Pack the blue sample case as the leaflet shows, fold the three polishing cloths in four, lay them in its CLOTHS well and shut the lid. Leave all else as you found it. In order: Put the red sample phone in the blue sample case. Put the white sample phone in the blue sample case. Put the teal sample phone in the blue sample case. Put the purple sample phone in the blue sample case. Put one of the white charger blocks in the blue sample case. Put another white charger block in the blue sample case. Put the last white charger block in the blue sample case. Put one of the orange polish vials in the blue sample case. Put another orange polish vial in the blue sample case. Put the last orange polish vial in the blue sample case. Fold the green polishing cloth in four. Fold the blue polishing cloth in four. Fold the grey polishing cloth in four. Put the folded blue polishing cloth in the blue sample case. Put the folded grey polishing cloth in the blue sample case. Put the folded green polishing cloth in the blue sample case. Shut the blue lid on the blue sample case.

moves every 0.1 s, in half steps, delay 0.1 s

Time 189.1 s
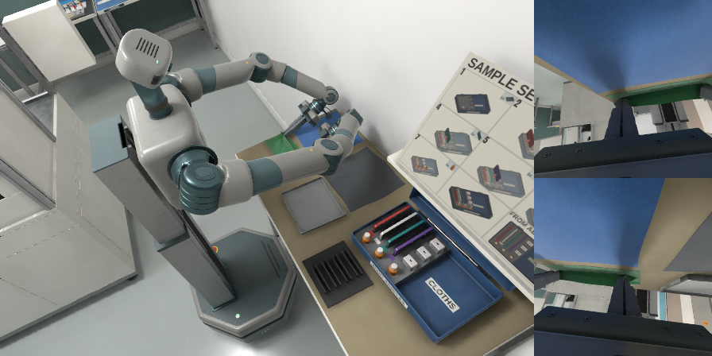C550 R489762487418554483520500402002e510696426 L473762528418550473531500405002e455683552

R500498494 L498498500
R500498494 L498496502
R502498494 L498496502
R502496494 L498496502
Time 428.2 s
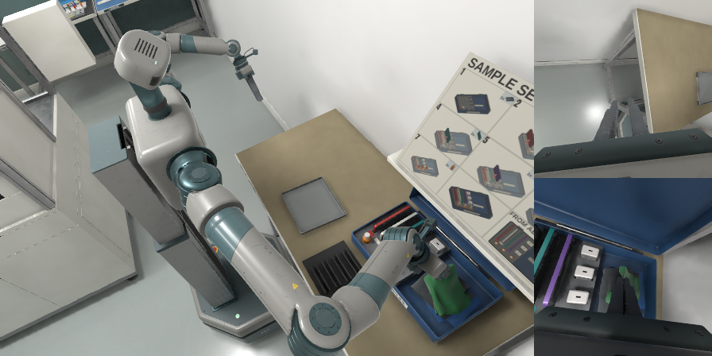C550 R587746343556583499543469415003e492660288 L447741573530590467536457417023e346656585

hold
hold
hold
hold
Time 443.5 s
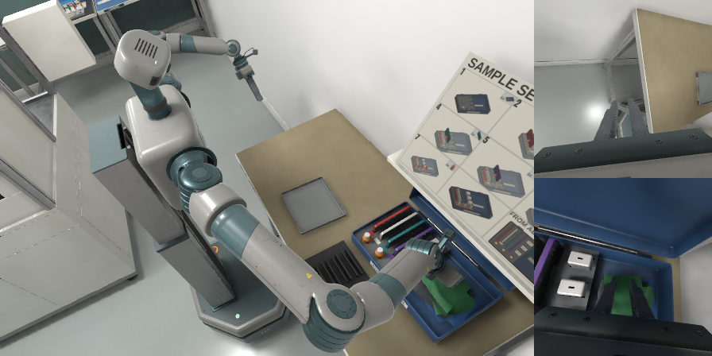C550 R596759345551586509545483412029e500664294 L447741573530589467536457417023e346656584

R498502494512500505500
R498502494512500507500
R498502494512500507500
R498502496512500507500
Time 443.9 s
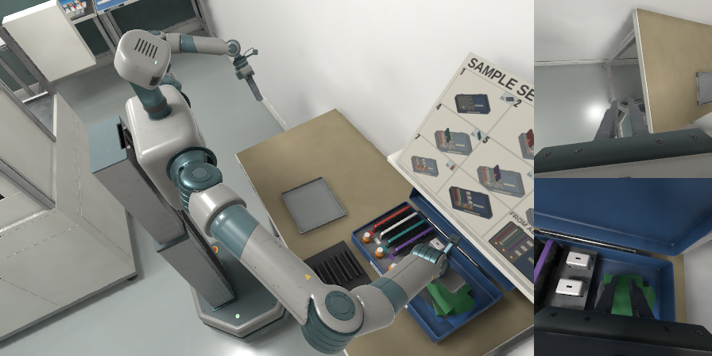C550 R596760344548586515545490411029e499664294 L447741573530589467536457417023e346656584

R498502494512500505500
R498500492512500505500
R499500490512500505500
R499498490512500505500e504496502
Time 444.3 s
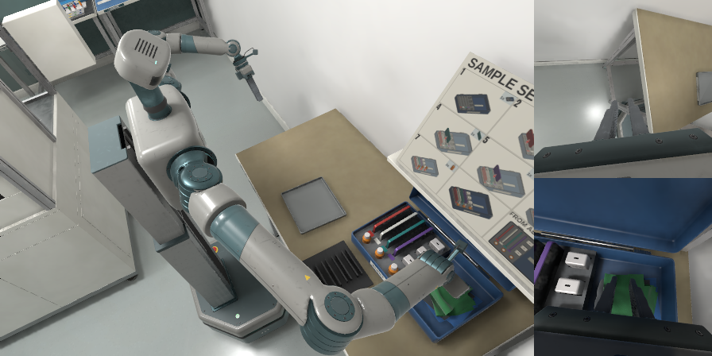C550 R596761343545587521545498411029e498664293 L447741573530590467536457417023e346656584

R501500490510500505500
R501498488
R499500488504500502500
R499498488
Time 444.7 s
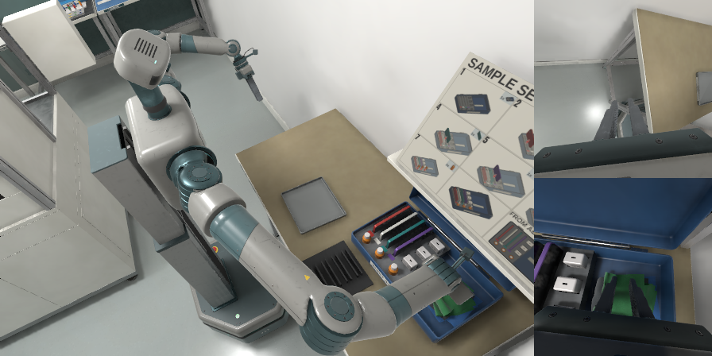C550 R597761342543587526545504411029e498664293 L447741573530590467536457417023e346655584

hold
hold
hold
hold
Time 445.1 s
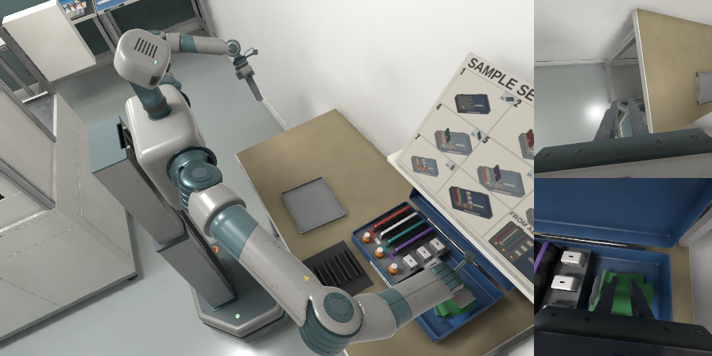C550 R597761340542587527545505411029e498664293 L447741573530590467536457417023e346655584

R498496498
R498492496498500500497
R498486494498500498500
R497482490496500498490
R495482482496500498489
R493484476494500498493
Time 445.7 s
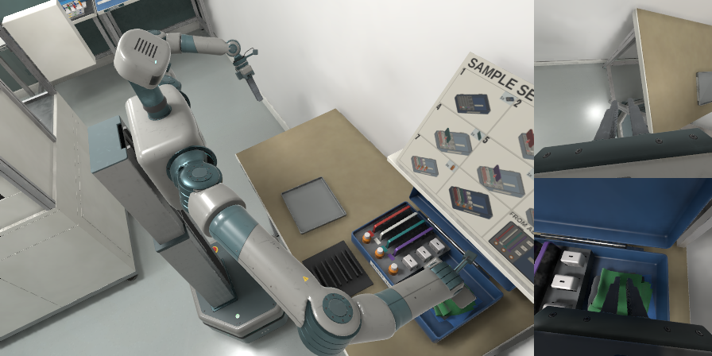C550 R597759339543587526545504411015e497663292 L447741573530590467536457417023e346655585

R490488469494500496500
R488492467494500496500
R486496467494500496500
R484500469494500498494
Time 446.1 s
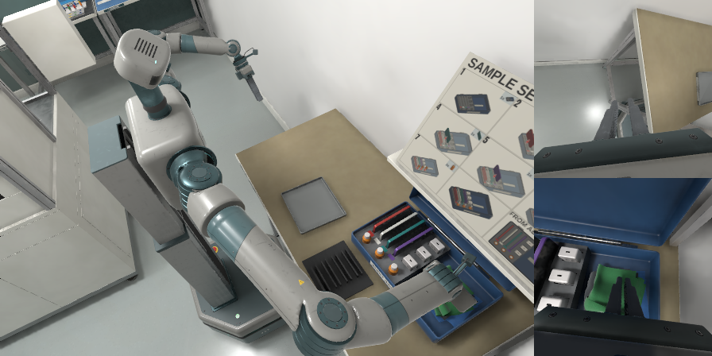C550 R595757335545587523545500411007e494662290 L447741573530590467536457417023e346655584

R484502469494500498500
R481504471494500498500
R479504473
R475504477
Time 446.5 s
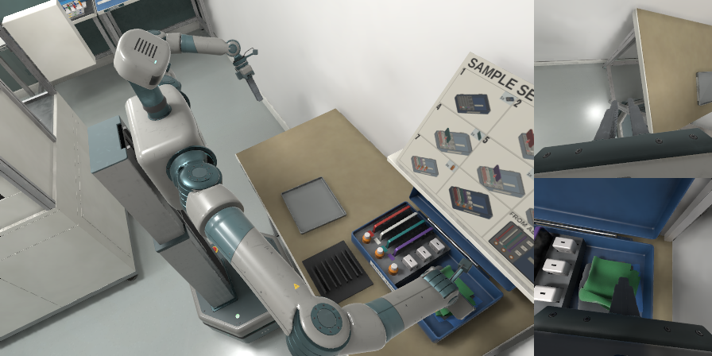C550 R593758329546587520545496411000e491661287 L447741573530590467536457417023e346655585

R471502481
R469502482
R469502482
R469500484
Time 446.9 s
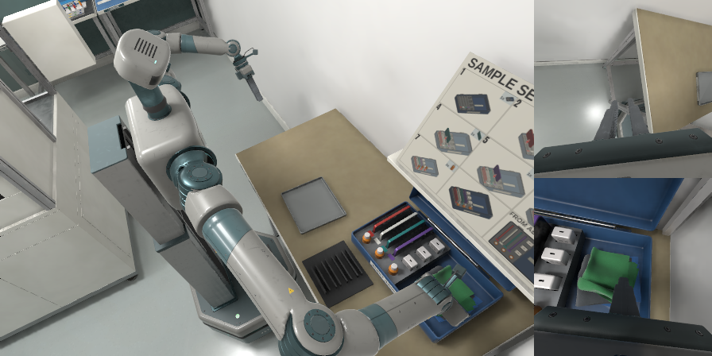C550 R589759326546587519545495411000e488660284 L447741573530590467536457417023e346655585

R473500485
R475498487
R480500491
R484500493
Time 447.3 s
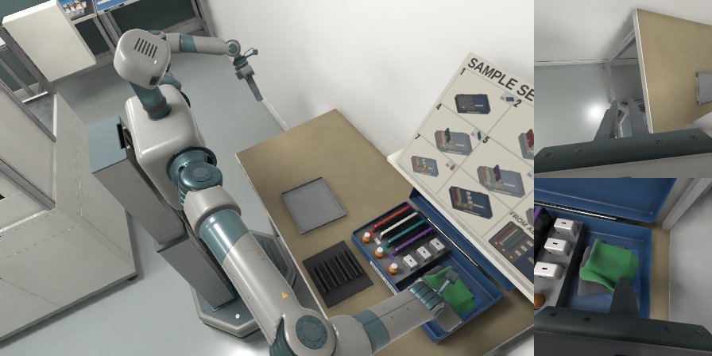C550 R584759323546587519545495411000e484659282 L447741573530590467536457417023e346655585

hold
R494498498
hold
hold
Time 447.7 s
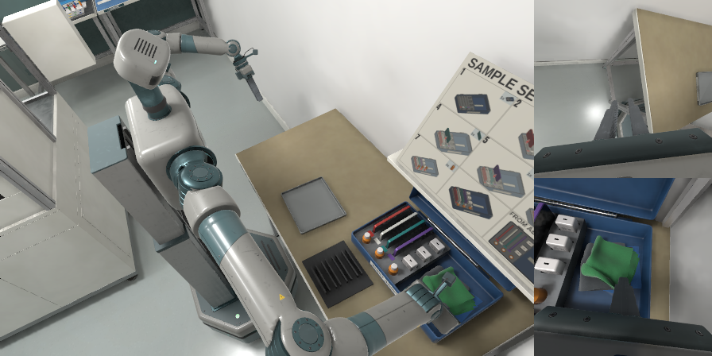C550 R582759322546587519545495411000e483658281 L447741573530590467536457417023e346655585

hold
R496498498
R492498496
R488498493
R484498491
R482500491
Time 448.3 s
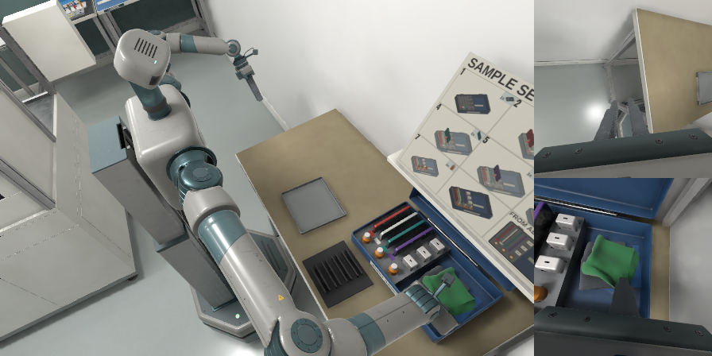C550 R581759322546587519545495411000e482658281 L447741573530590467536457417023e346655585

R480500491
R484498491
R486498493
hold
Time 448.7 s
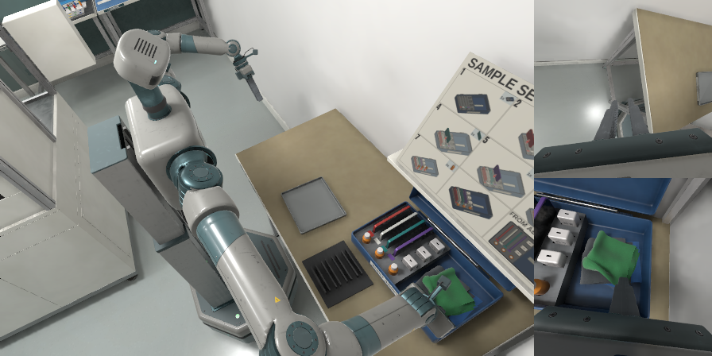C550 R579759320546587519545495411000e480657279 L447741573530590467536457417023e346655585

hold
hold
R496490500
R494480498
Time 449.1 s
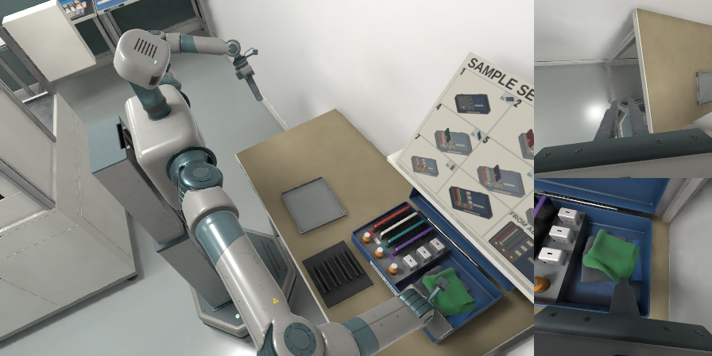C550 R578759320546587519545495411000e479657279 L447741573530590467536457417023e346655585

R490464495
R486450493500500500510
R484436493500500500509
R482426493500500500514
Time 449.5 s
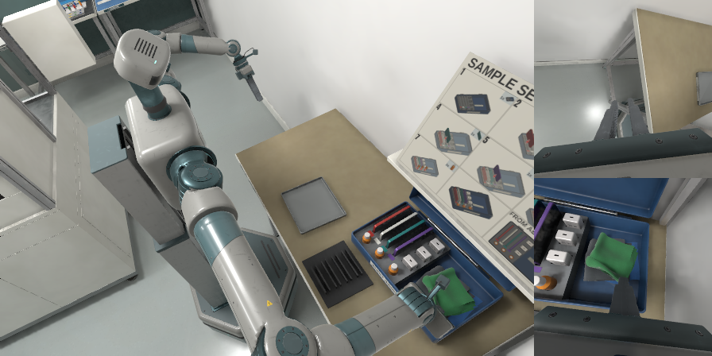C550 R576753319546587519545495411010e476656277 L447741573530590467536457417023e346655585

R480422491
R479420489500500500509e459488482
R475422485e453490480
R473424483500500500506e453492480
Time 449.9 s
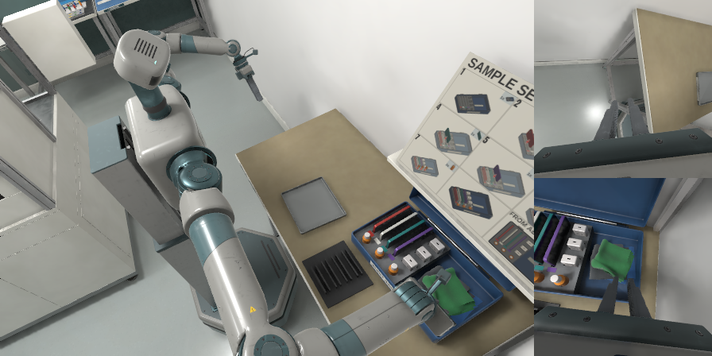C550 R573740317546587519545495411022e469652274 L447741573530590467536457417023e346656585

R473430483e457492482
R475440483
R481454487
R486466491
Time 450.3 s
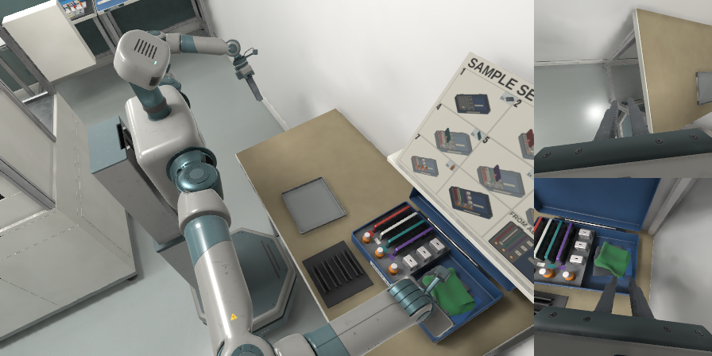C550 R569729314547587519545495411028e461651271 L447741573530589467536457417023e346656585

R492478496
R494490498500500500503
hold
R498498500
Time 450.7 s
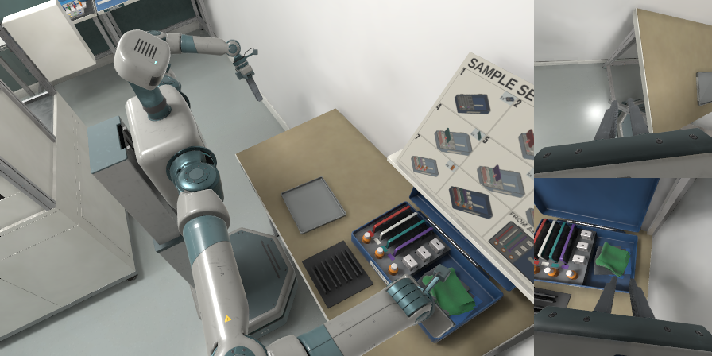C550 R568726313546587519545495411031e459650270 L447741573530590467536457417023e346656585

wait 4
R496498498 L506494490498496502500
R494496498500500500503 L517490477494494504500
R492494496 L532484458490490505500
R490494495 L545478442484486507503
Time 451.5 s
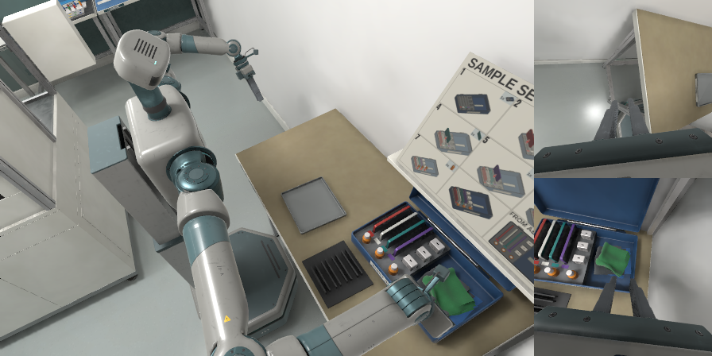C550 R568726313546587519545495411034e459650270 L448740572530589466538457418023e347656585

R486494493 L560472427480480509500
R482492493500500500503 L570468413475478511500
R482492493 L577464408475476513500
R482492493 L579464406473476515500
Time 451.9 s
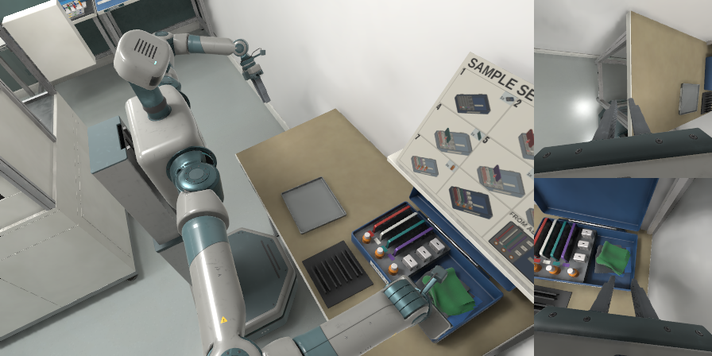C550 R566725312546587519545495411037e457650269 L458737560529587460549450428026e355660587

R482492493 L579462404473476515500
R480492493500500500505 L579464404473476513504e586524506
R480490493 L579462404473476513500e584518504
R480490491 L577462404473474513500
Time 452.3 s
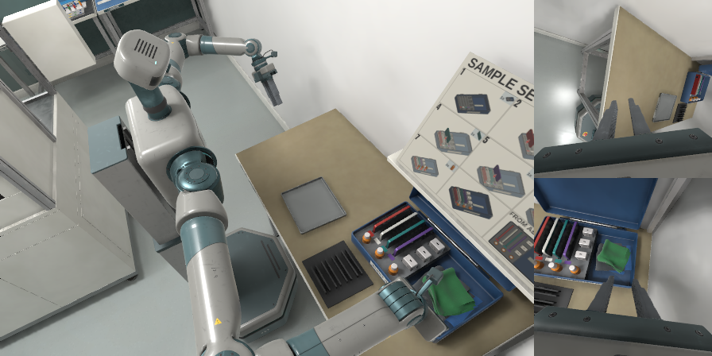C550 R563724311546587518545495411042e454649269 L472731544528582451563445444030e369665589

R482490491 L579464404473474513500
R482492493500500500504 L579464404473474513503
R480492493 L581468406471474513500
R480492493 L581472404471474513500
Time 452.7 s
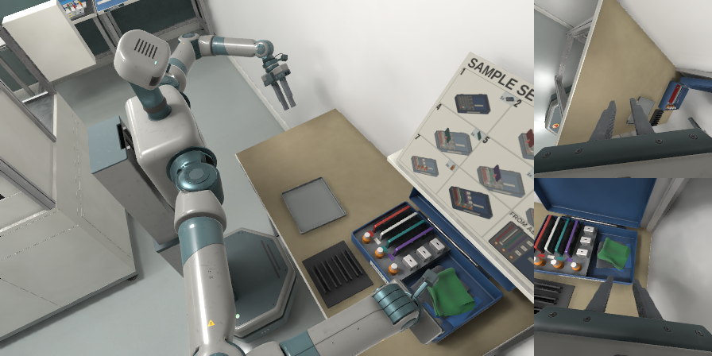C550 R560722310546587518545495411046e450649268 L486725528530576443574444463033e384668589

R480492493 L581478404471474513500e587522484
R480492495500500500505 L581480404471474513504e587516482
R480492493 L581482404471474513500e587518478
R482490493 L581482404471472513500
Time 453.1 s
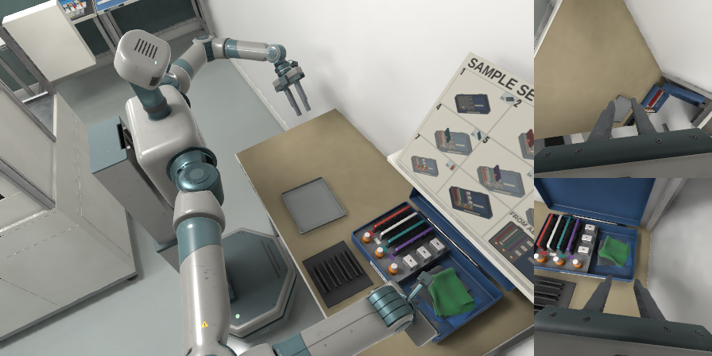C550 R557721308546587518545495411051e446648267 L502720509534568434584447488037e403672585

R482490493 L581484404471472513500
R482490495500498498504 L581484404471472515503
R480490495 L583486404471472515500
R480490493500500500500 L583486404471472513500
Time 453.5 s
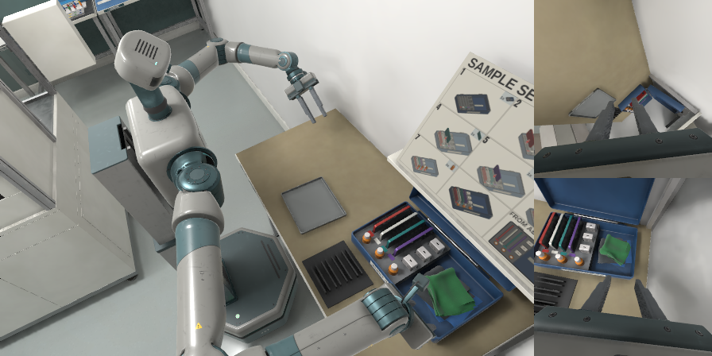C550 R555720307546587518545495411055e444648267 L515718495538560430588453508040e414675582

R480490493 L583484406471472513500
R482492495500500500504 L581484406471472513504e585510452
R482492495e482502497 L583484408473474513500
R480490495500500500503e482506497 L583484408473474513500
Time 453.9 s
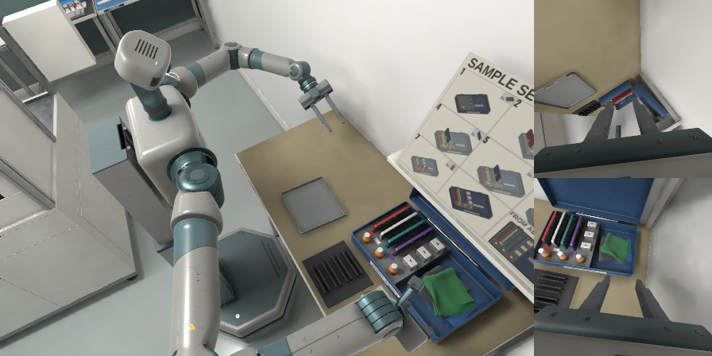C550 R552719306546587518545495411059e441647266 L530716478545552427589464529044e429679574

R480490493e482506497 L585486408473474513500
R480490493e488502499 L585486408473474513503
R480492493e486494499 L585486410473474513500
R480492495500500500504e486496499 L587486412473474513500
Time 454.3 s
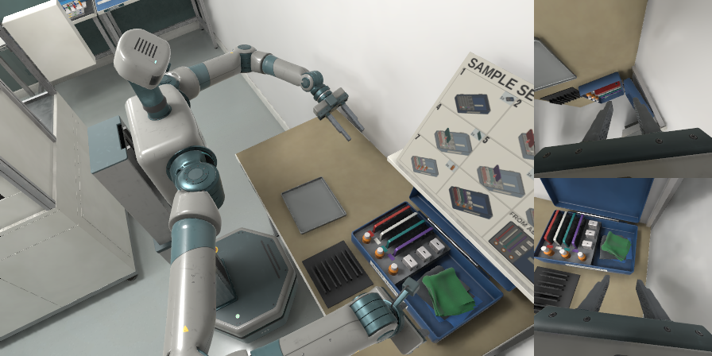C550 R549718305547587518545495411062e437647266 L545714462552544427585477547047e443679564

R480490495 L587484412475474511500e576520418
R482490495 L585484412475474511503e563566401
R482492495 L578486418477476511500e542622382
R484492495 L574488428480478509500e523652365
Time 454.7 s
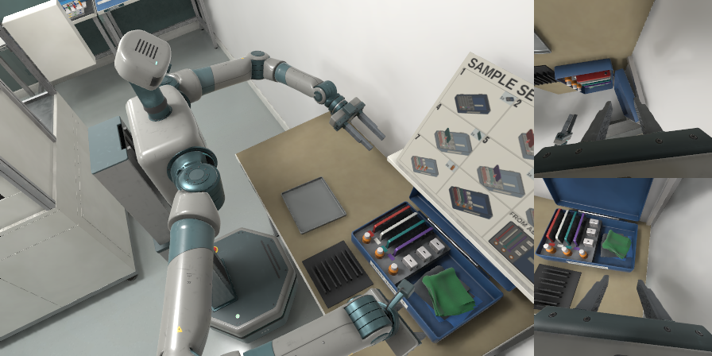C550 R546717303546587518545495411066e434647266 L560711446559537429579492561050e456683551

R484492495500500500504 L569492439480478509500e515648353
R486492497 L565494443482478509500e512624344
R486492497 L559496449482480509500e512594352
R488492497 L546496458486482507500e510562378
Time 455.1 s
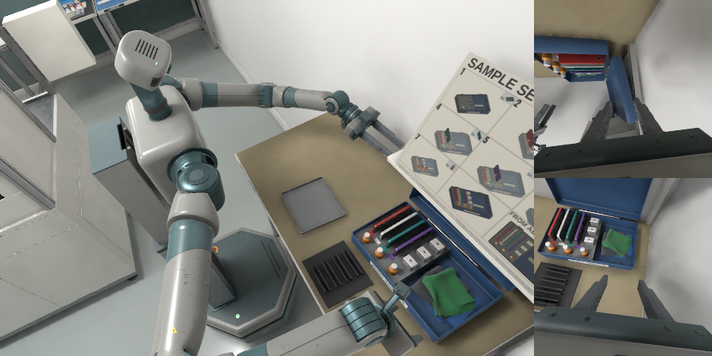C550 R544716302546587518545495411070e431647265 L573710433565533431572505570050e461706527

L533498474490486505500e506538414
L517498487e505520450
L506500498e501510476
hold
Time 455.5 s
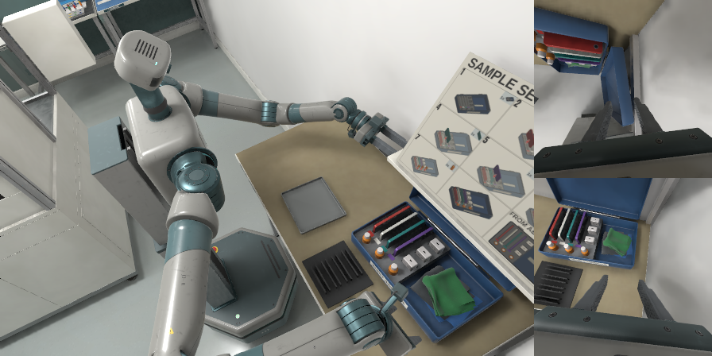C550 R543716302546587518545495411070e430646265 L580709427569531434565513574050e462714511

hold
hold
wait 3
R496496502 L496496504
hold
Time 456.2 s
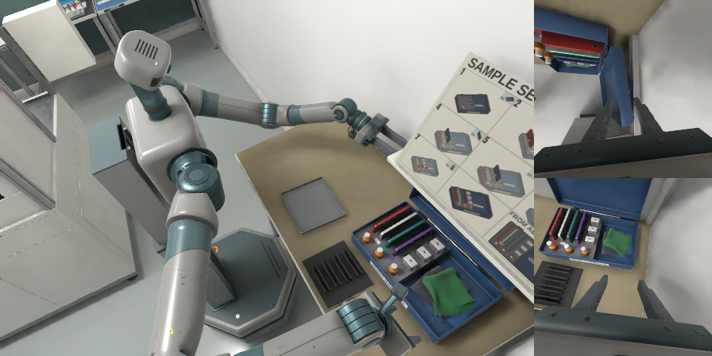C550 R543716302546587518545495411070e430646265 L580709427569530435565513575050e462715510

L496496504
R496498502
L496498502
hold
hold
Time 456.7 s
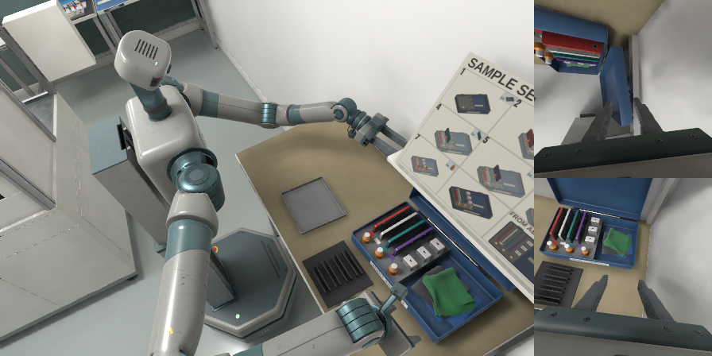C550 R543716302546587518545495411070e430646265 L580709428569530435565513575050e462715511

L500498498
L504498494e505502480
L511498489e508504464
L517498483e509508446
L525498475e513504435
